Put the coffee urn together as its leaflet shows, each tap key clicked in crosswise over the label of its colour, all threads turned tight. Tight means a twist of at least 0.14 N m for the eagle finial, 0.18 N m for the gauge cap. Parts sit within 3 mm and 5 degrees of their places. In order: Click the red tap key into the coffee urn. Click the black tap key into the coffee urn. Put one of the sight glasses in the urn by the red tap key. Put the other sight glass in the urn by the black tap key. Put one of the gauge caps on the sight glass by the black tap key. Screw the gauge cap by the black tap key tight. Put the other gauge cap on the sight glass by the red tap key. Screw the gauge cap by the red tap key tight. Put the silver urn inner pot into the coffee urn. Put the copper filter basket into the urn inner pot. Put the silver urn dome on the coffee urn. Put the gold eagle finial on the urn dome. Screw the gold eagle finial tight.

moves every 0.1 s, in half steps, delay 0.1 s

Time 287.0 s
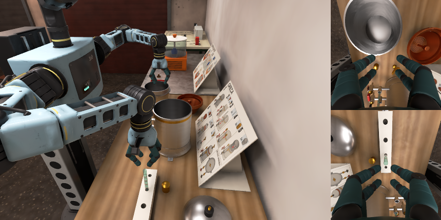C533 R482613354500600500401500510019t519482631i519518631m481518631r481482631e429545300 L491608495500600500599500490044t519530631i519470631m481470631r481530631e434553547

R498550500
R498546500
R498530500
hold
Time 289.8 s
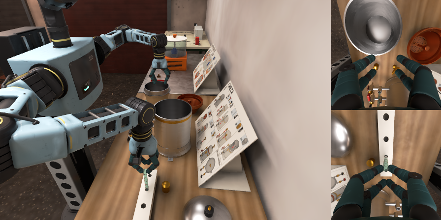C533 R482622354501600501400500509006t519489630i519511630m481506631r481496631e431548300 L491608495500600500599500490044t519530631i519470631m481470631r481530631e434553547

R498452502
R497428507
R494414515e499466508
R492404538e513456516
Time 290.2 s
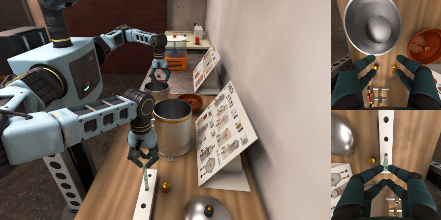C533 R482614355501600501400501510006t519489630i519511630m481506631r481496631e429547300 L491608495500600500599500490044t519530631i519470631m481470631r481530631e434553547

R490400563
R488402585
R486408598
R484414606500502502500
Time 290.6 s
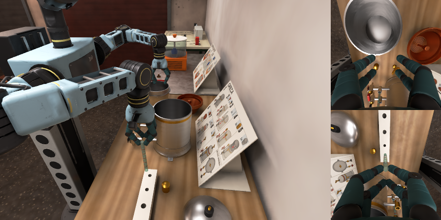C533 R481597365501600500400501510006t519489630i519511630m481506631r481496631e433539303 L491608495500600500599500490044t519530631i519470631m481470631r481530631e434554547

R483418611
R483422615
R482426617e551434585
R482428619
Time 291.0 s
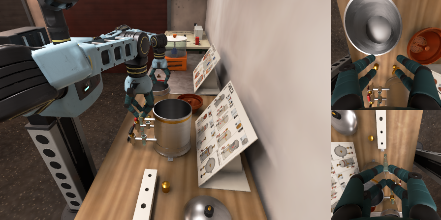C533 R478583384501600500401501510006t519489630i519511630m481506631r481496631e442528314 L491608495500600500599500490044t519530631i519470631m481470631r481530631e434554547

R482432619
R483442613
R485456600
R487478579
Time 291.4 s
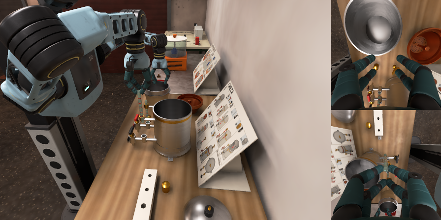C533 R476572403500600499401500510006t519489630i519511630m481506631r481496631e449518329 L491608495500600500599500490044t519530631i519470631m481470631r481530631e434554547

R491496556
R493504532500500500500
hold
hold
